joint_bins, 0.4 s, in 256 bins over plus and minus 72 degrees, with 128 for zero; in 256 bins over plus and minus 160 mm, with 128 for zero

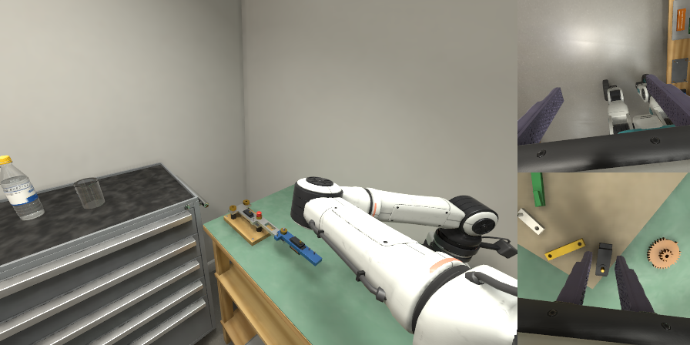R joints 82 19 101 113 100 85 20, 145 -589 51, 0 0 -100, -45 89 0, 36. L joints 125 39 -99 102 -61 98 -117, 409 163 319, 0 0 -100, 0 -100 0, 128. Torso joints 409. Base. Head -40 25. Camera 141 -59 561, 70 -58 -42, -64 -77 0

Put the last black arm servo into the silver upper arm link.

128 128 128 128 128 128 128 0 128 128 128 128 128 128 128 255 128 128 128 128 128 128
